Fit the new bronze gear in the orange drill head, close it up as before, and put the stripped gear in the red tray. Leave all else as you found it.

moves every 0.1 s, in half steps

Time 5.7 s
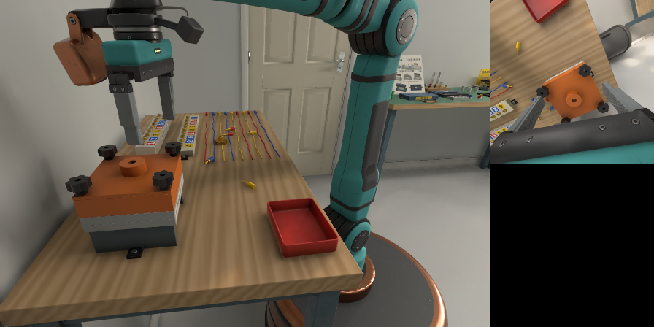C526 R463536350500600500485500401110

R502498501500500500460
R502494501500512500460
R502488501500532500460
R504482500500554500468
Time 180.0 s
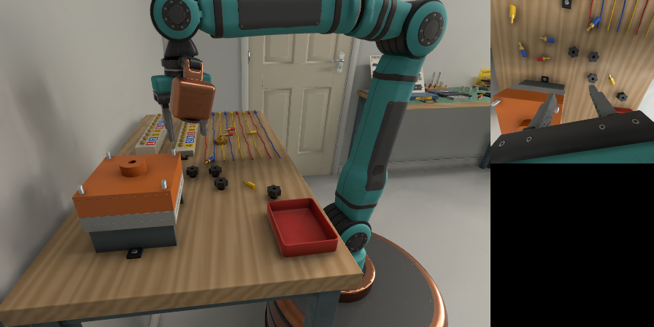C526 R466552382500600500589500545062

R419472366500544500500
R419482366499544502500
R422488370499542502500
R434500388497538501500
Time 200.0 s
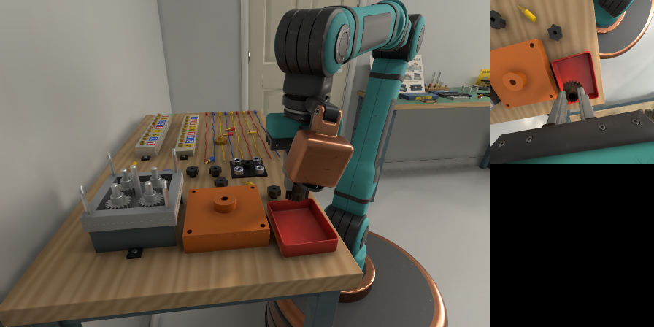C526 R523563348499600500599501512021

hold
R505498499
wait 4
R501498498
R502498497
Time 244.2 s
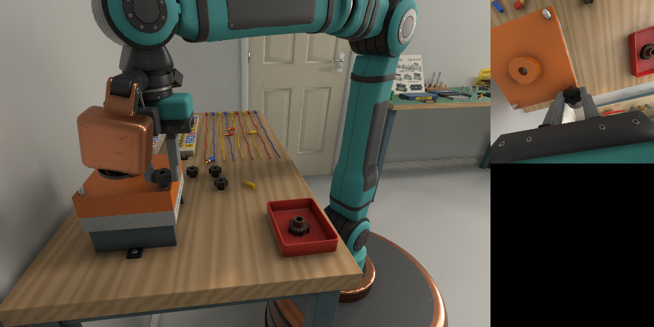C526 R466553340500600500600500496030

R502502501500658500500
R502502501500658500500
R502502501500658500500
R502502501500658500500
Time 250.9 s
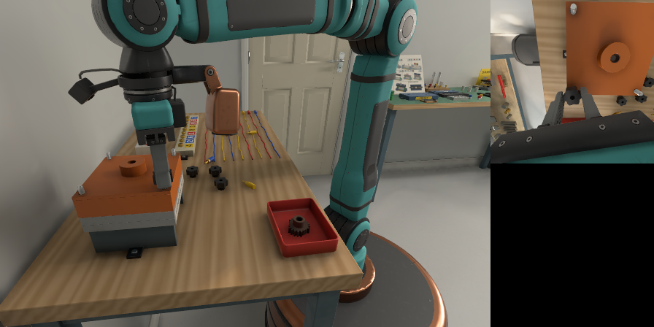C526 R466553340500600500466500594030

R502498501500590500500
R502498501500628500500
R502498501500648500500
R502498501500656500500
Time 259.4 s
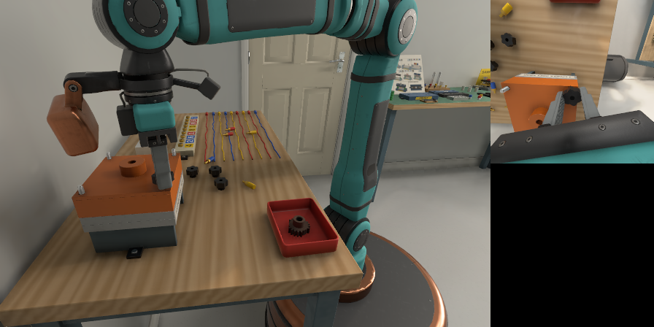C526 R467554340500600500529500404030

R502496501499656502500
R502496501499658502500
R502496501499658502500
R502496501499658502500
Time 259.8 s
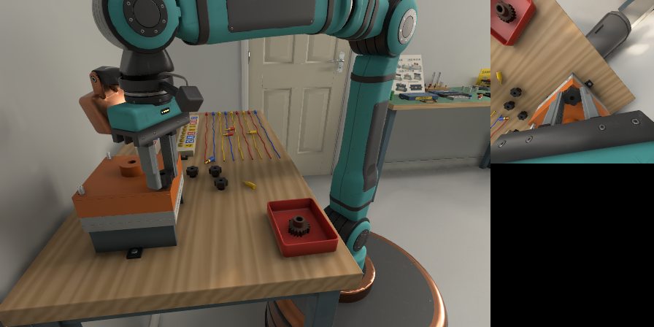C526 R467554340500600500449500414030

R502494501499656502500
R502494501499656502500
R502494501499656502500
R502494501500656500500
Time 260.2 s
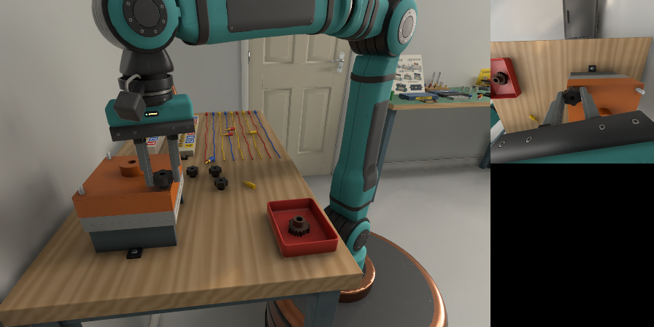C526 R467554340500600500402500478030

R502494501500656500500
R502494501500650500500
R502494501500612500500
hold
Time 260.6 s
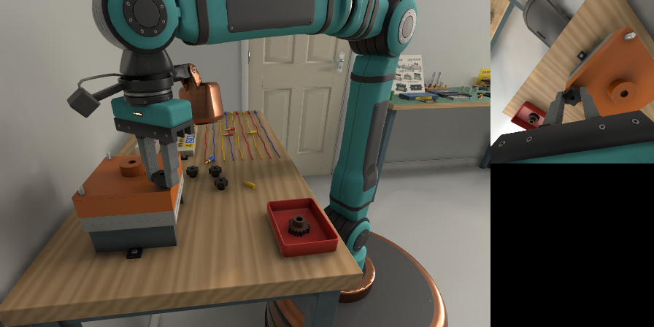C526 R466554340500600500415500553030

hold
hold
hold
hold
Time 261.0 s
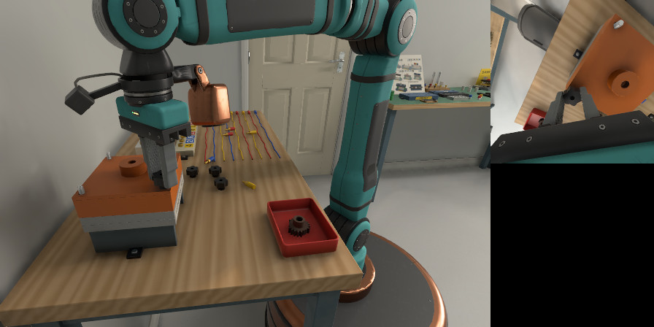C526 R466554340500600500422500563030

R502494501500456500510
R502494501500410500500
R502494501502368501500
R502498501502352501500
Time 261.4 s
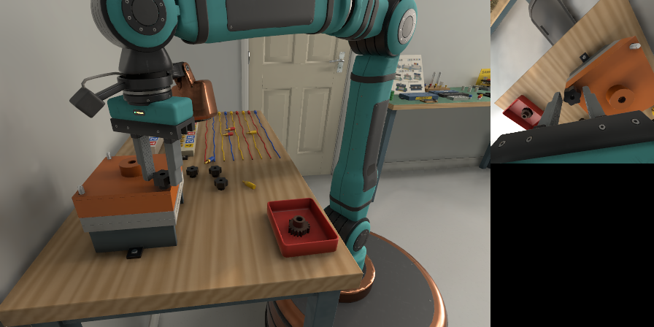C526 R466554340500600500403500524040

R503498502499346502500
R503498502500344500500
R503498502500344500500
R503498502500344500500
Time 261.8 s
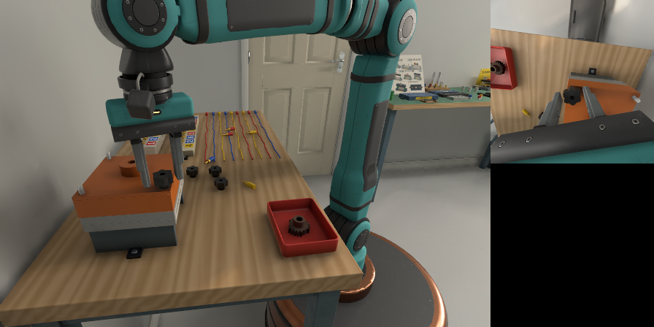C526 R466554340500600500416500446040

R502498501500344500500
R503498502499344502500
R502498501499342502500
R503496502499342502500
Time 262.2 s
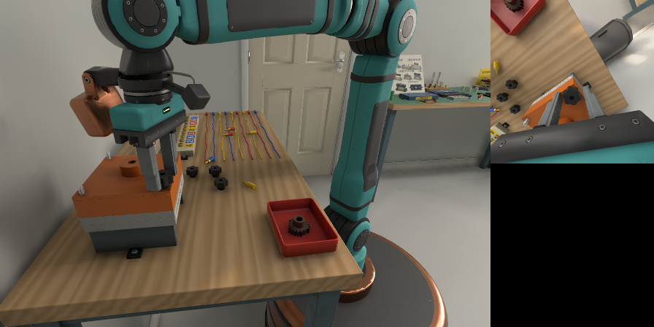C526 R466554340500600500482500402040

R502496504500342500500
R501496503500344500500
R501498503500344500500
R502498501500344500500
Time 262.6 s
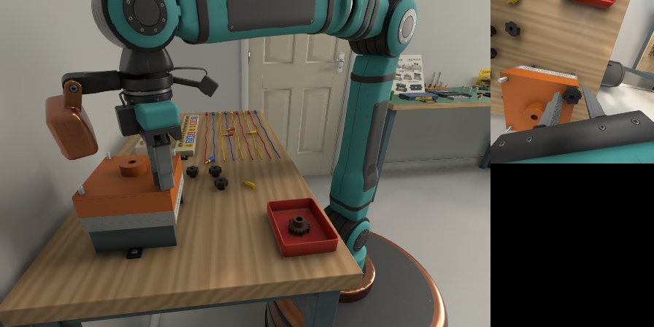C526 R466554340500600500552500414040

R503498502500344500500
R503498502500344500500
R503498502500344500500
R502498501500344500500
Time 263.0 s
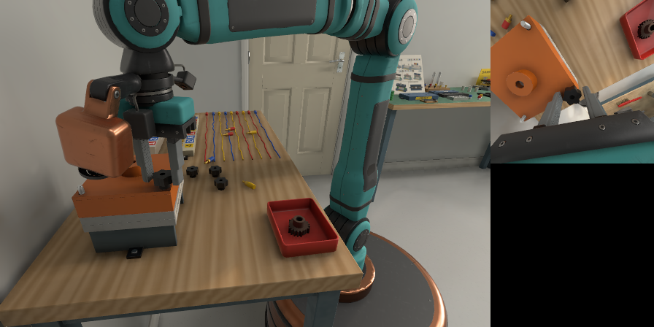C526 R467554340499600500599501490040

R502496501500344500500
R502496501500344500500
R502496501501344498500
R503498502501344498500
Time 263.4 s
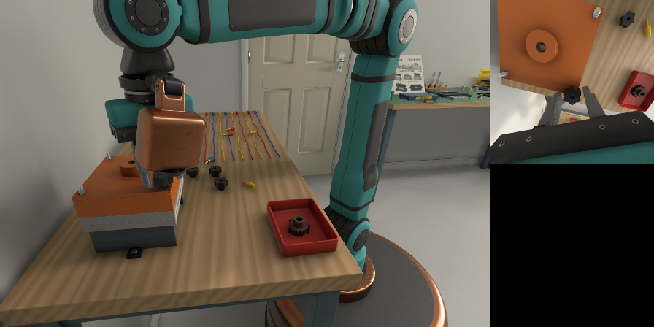C526 R466554340499600500582501558040

R502498501501342498500
R502498501500342500500
R501498503500342500500
R502498504500352500500
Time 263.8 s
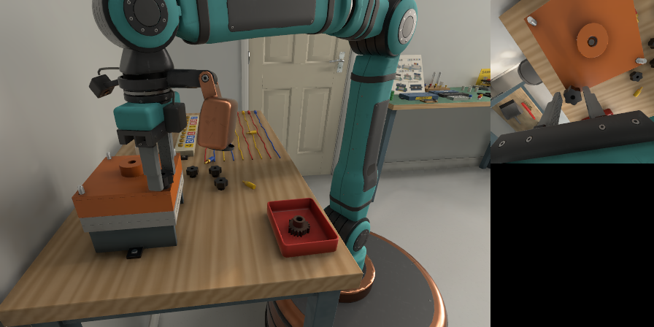C526 R466554340500600500502500600040

R503498502500390500500
R503496502500434500500
hold
hold
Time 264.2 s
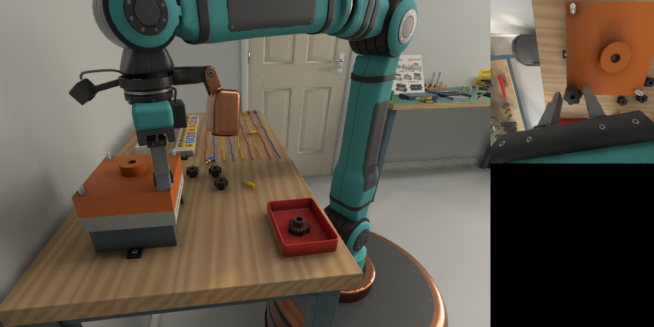C526 R467554340500600500465500594040

R502498501
hold
R502498501500508500460
R502498501500546500500
R503498502500590500500
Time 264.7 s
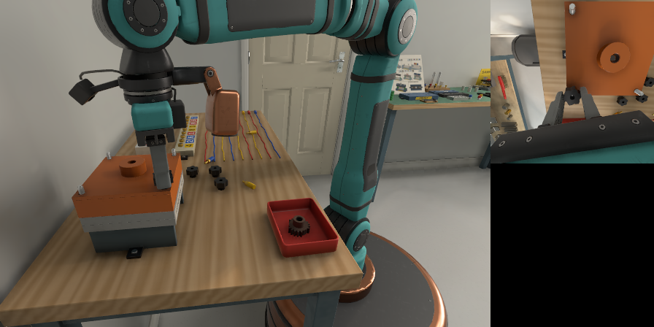C526 R466554340500600500469500595030

R502498501500628500500
R502498501500648500500
R502498501500654500500
R502498501500656500500
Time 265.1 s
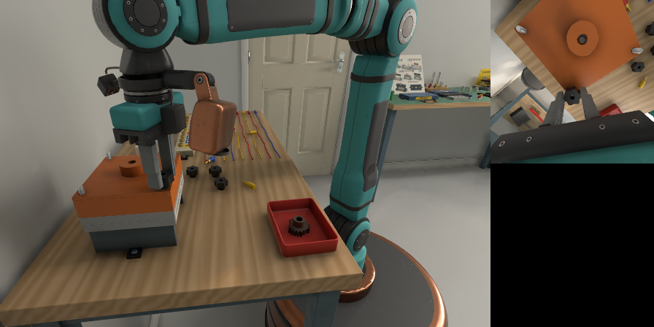C526 R466554340500600500527500596030

R502498501500656500500
R503498499500658500500
R503498499500658500500
R503498499500658500500
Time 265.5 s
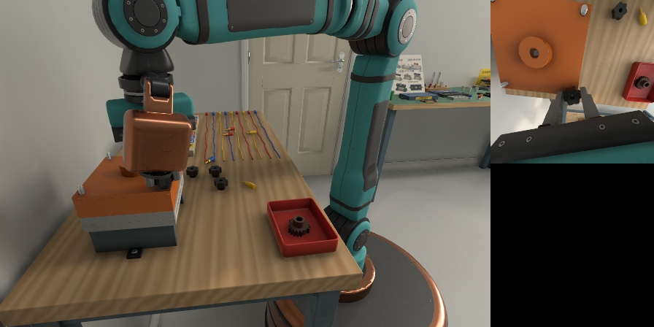C526 R466554340500600500593500536030

R503498499500658500500
R503498499500658500500
R503498499500658500500
R503498499500656500500
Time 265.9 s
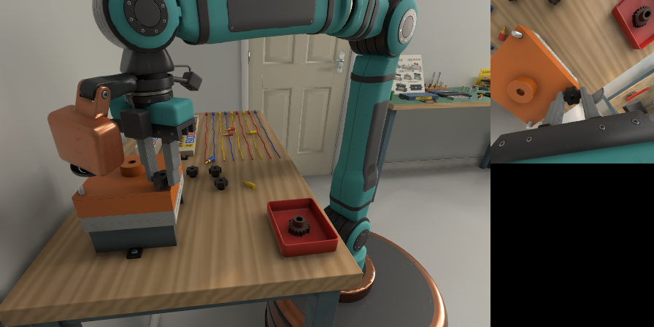C526 R467554340500600500590500456030

R502498501500656500500
R502500501500656500500
R502500501499658502500
R502500501499658502500
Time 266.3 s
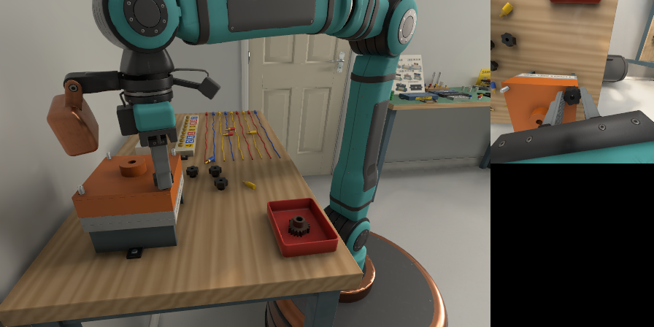C526 R467554340500600500529500404030

R502500501499658502500
R502500501499656502500
R502500501499656502500
R502500501499656502500
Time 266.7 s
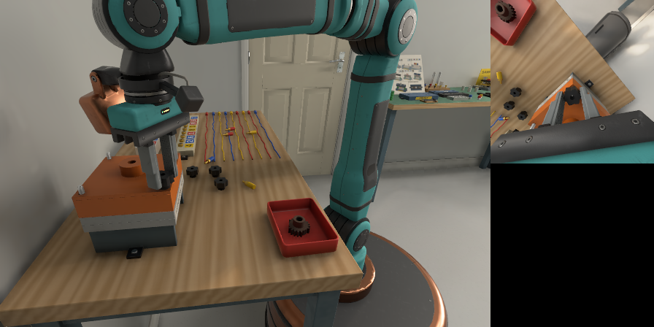C526 R467554340500600500450500414030

R502500501500658500500
R502500501500658500500
R502500501500658500500
R502500501500658500500
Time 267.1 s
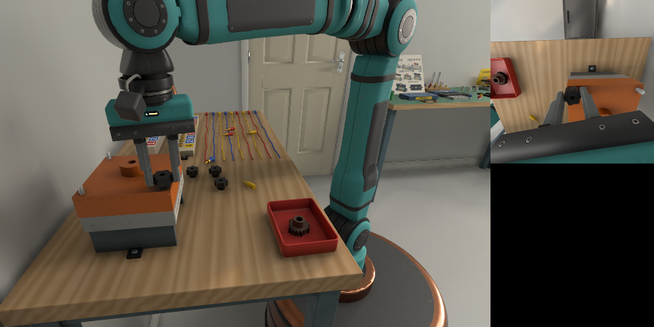C526 R467554340500600500402500478030

R502500501500656500500
R502500501500650500500
R502500501500612500500
hold
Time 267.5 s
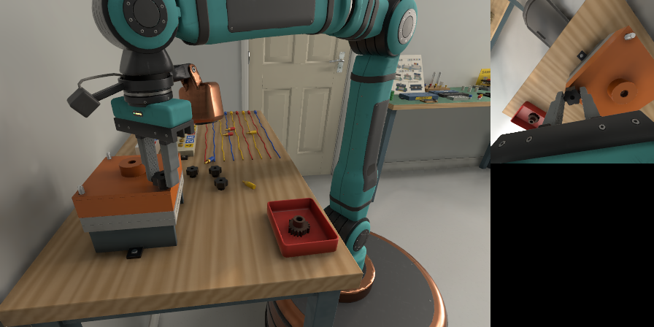C526 R466554340500600500412500547030

hold
hold
hold
hold
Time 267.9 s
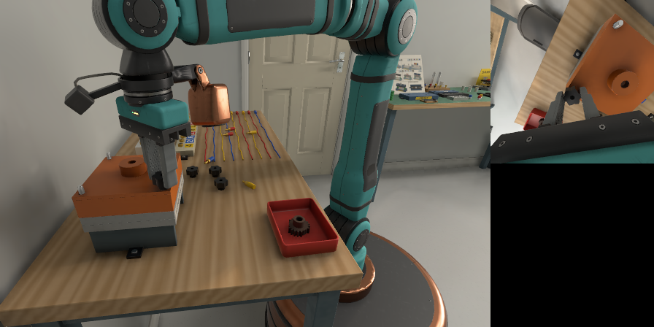C526 R466554340500600500423500563030

R502500501500456500510
R502500501500410500500
R503500502500370500500
R503496502500352500500
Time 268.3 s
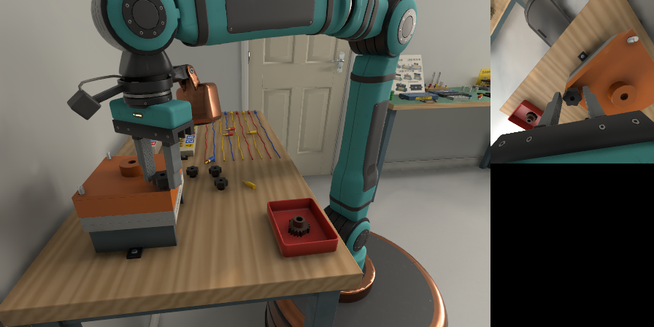C526 R466555339500600500406500534040

R503496502499348502500
R503496502499346502500
R502498501499346502500
R503498502500346500500
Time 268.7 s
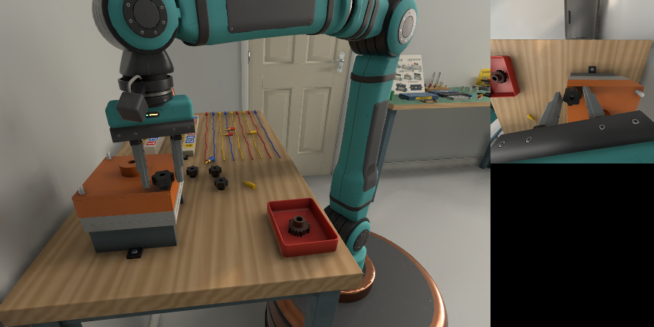C526 R466554340500600500406500466040

R502498501502346501500
R503496502500344500500
R502496504499344502500
R502496504499344502500
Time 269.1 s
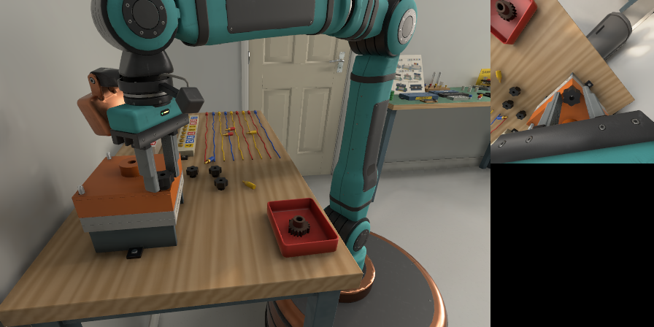C526 R467554340500600500470500405040

R501496503499346502500
R502498501500354500500
R502498501500392500500
R502498501500434500500
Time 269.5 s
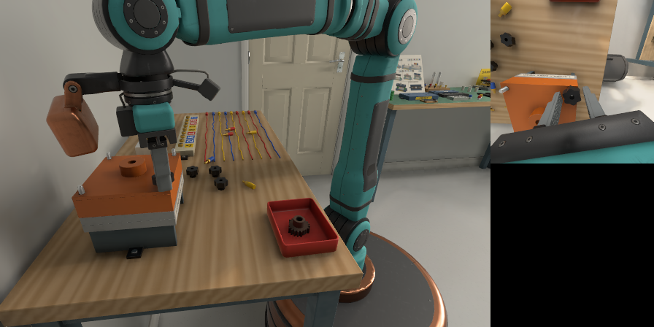C526 R466554340500600500545500411040

hold
hold
hold
hold
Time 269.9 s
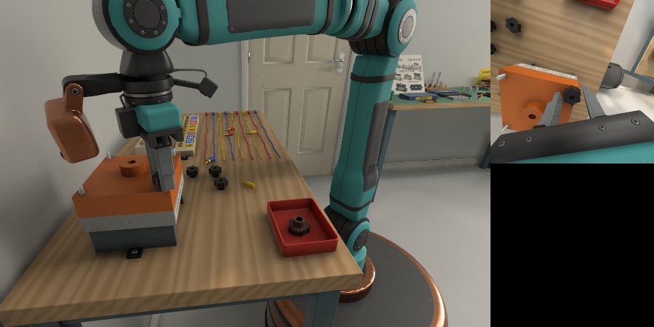C526 R466554340500600500556500417040

R503498502500502500460
hold
hold
hold
R503496502500506500500
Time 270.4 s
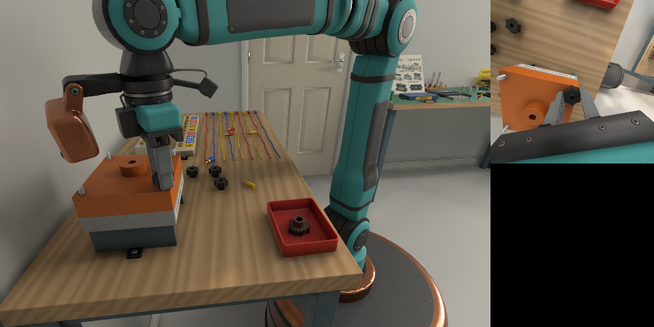C526 R466554340500600500555500417029

R503496502500538500500
R503496502500574500500
R503496502500606500500
R503496502500622500500
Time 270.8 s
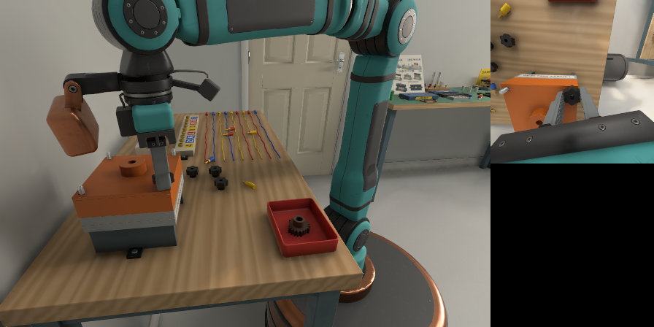C526 R466554340500600500537500407029

R503496502500628500500
R503496502500630500500
R503496502500630500500
R503496502500632500500
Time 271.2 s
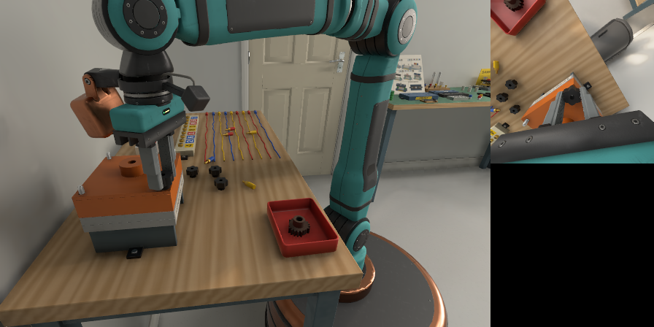C526 R466554340500600500464500407029

R503496502500632500500
R503496502500632500500
R503496502500630500500
R503496502500630500500
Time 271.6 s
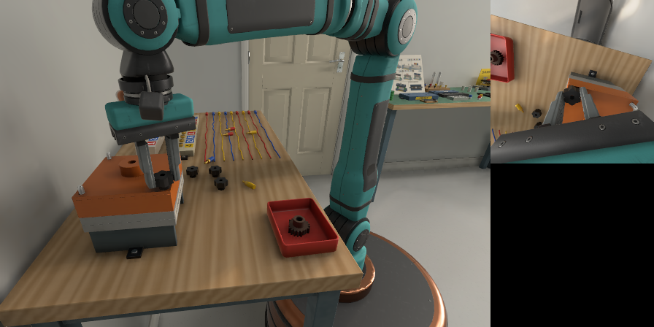C526 R466554340500600500417500444029

R502496501500630500500
R502496501500628500500
R502496501500612500500
R502496501500592500500
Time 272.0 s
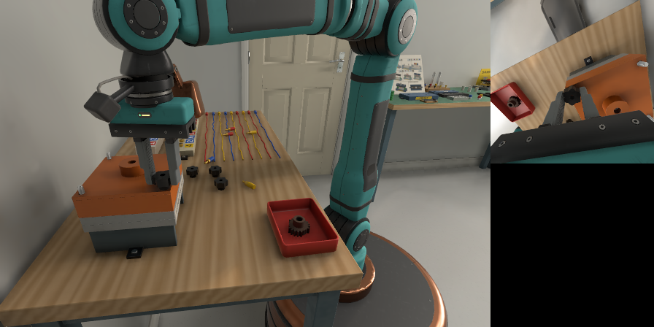C526 R466554340500600500400500508029

R502496501500578500500
R502496501500568500500
R502496501499552502500
hold
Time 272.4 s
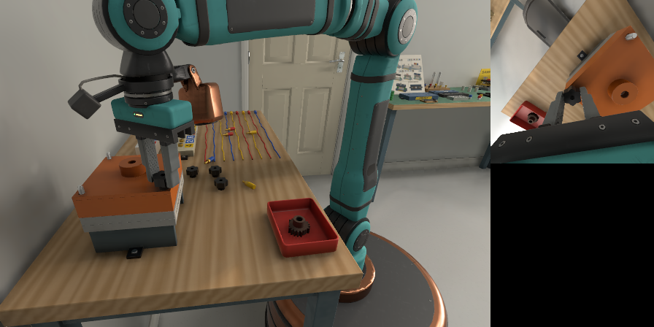C526 R466554340500600500413500549030

hold
R503496502500508500500
hold
hold
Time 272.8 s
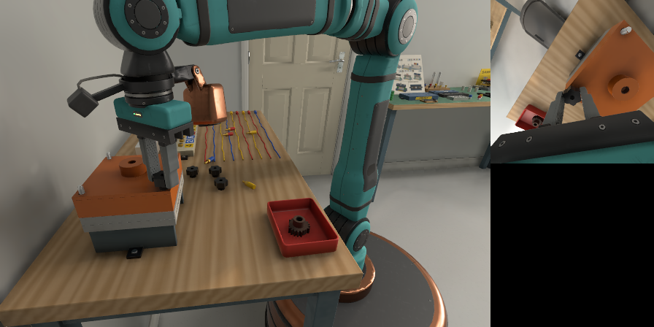C526 R466554340500600500416500554030

R502496501500504500516
hold
hold
hold
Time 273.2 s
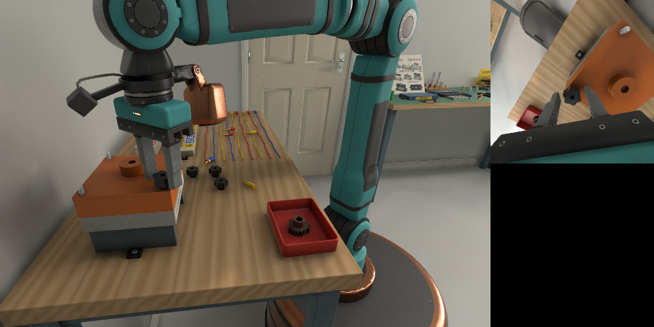C526 R466554340500600500416500555046

R503494502
R503476502
R503456507500494500500
R502444520500472500500
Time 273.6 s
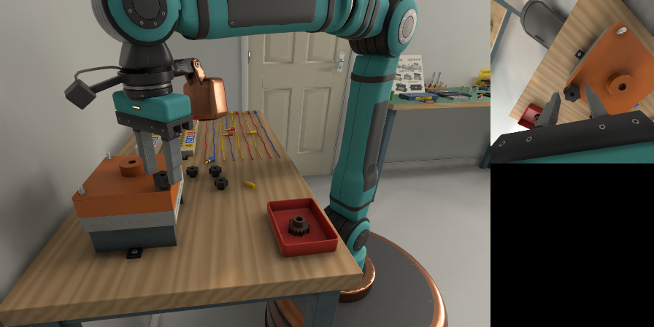C526 R467551340500600500416500554046

R500444539500444500500
R500456570500416500500
R498470597500396500500
R498486620500386500500
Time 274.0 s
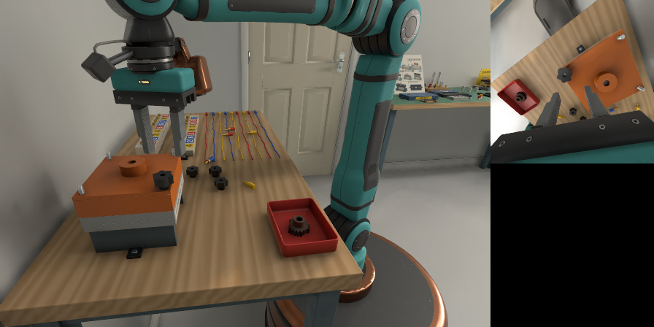C526 R466545350500600500401500515046

R496496635500380500500
R497508642500380500500
R496514647501380503500
R497522645501380503500
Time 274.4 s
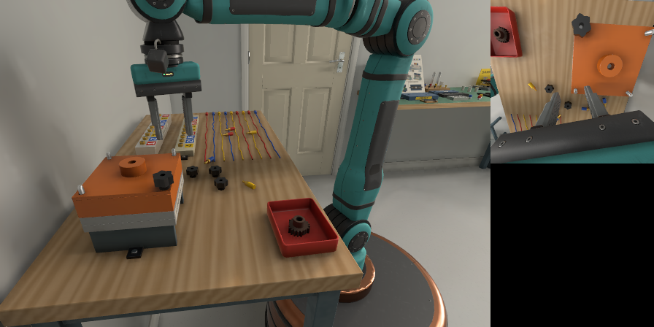C526 R465546371501600499411500454046

R498530641501380503500
R498542629502380501500
R498554617502378501500
R498568601502378501500
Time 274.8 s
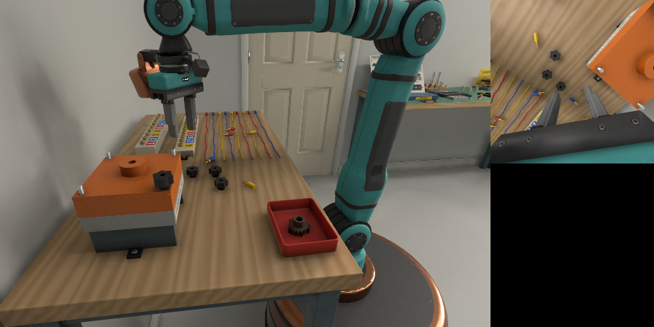C526 R464551388500600499449500414046

R500580586502378501500
R500594567502380501500
R500602551502384501500
R501594533499402502500
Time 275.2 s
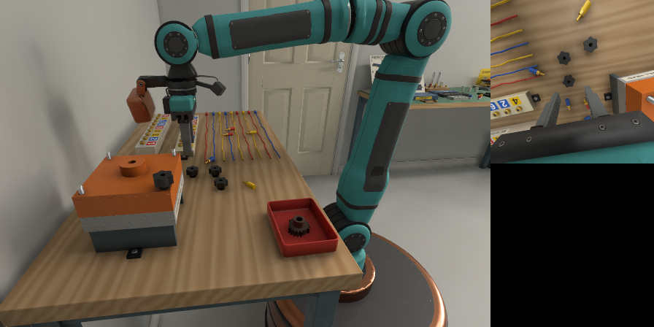C526 R464567401500600500517500401046

R502576520499424502500
R502548508499454502500
R502524504
hold
